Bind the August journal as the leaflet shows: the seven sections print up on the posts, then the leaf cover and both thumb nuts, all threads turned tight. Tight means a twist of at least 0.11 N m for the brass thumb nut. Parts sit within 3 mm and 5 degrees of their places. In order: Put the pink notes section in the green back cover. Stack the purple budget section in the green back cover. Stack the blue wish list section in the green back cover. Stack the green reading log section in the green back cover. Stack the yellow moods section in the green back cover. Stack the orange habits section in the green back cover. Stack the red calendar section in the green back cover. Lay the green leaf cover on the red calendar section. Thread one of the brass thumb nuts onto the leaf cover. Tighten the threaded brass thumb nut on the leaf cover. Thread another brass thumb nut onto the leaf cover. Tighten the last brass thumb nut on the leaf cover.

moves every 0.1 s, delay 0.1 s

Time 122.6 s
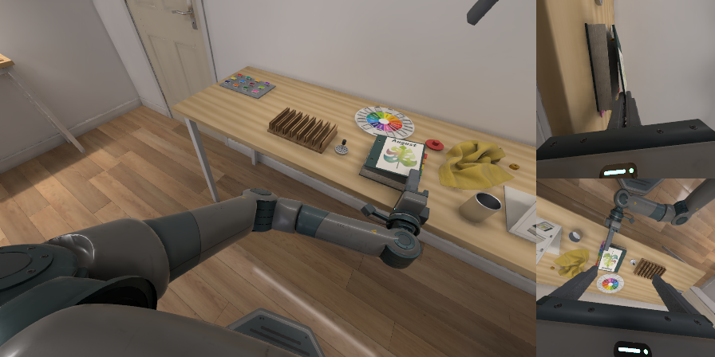C549 R585518335491594532406482529128e640500262 L606610354553500585491401506003e491614325 E519549

L499499501
L498499501
L497499501
hold
L497499500
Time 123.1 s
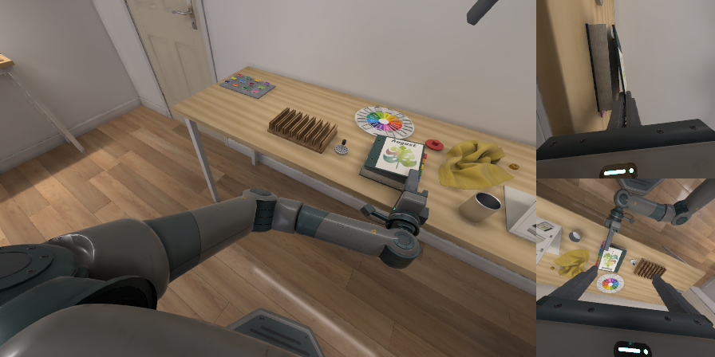C549 R585518335491594532406482529128e640500262 L606610355553500585491401506003e490614325 E519549

L498499499
hold
L500499499
L500500499e503497501
L501501499
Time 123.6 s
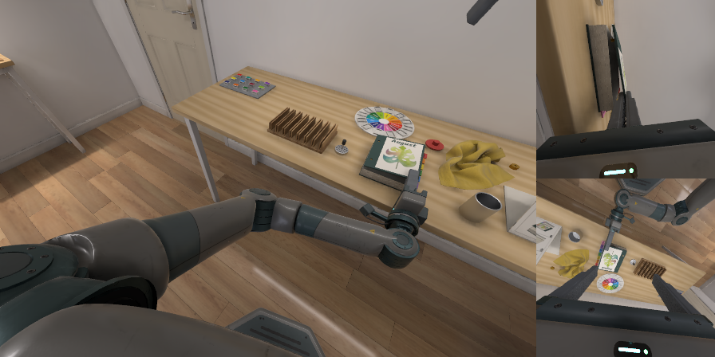C549 R585518335491594532406482529128e640500262 L606610355553500585491401506003e490614325 E519549

L500502500
L499503501
L498503501
L498503501
L498502500
